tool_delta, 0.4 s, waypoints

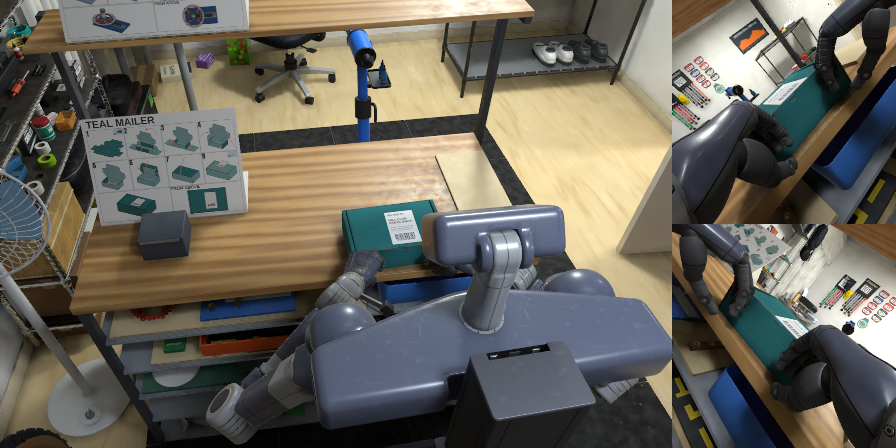R 224 1020 866, -35 86 37, -59 -51 62, 16, tips 15 31 124, 21 62 126, 4 62 126, -13 62 121, -27 64 109. L 78 1021 843, 21 86 47, -36 51 -78, 15, tips 15 -32 124, 21 -62 125, 4 -62 125, -13 -62 122, -27 -65 109. Base. Camera 1926, -2 71 71, 100 2 0

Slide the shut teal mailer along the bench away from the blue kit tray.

R498501501500500500501t500500500i500500500m500500500r500501500l500500500 L500500500500500500501t500500500i500500500m500500500r500499500l500499500 B500500500
